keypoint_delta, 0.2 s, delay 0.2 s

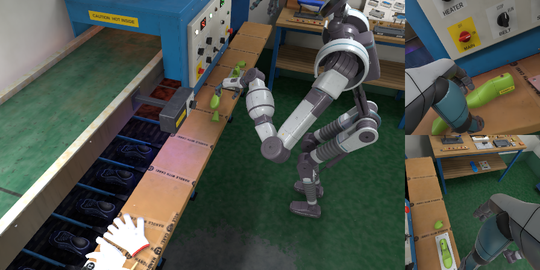R 343 784 1944, -44 90 2, 82 39 42, 119, tips 21 -14 152, 30 130 154, 6 130 155. L 140 1184 1659, -17 96 23, 96 21 -20, 68, tips 21 -14 153, 30 -102 155, 6 -101 154. Base. Camera 1274, 0 67 74, 100 0 0

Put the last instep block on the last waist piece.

R500500500500500501500499501t500500500m500500500 L433496422548489490535521488t500500500i500500500m500500500 B500500500
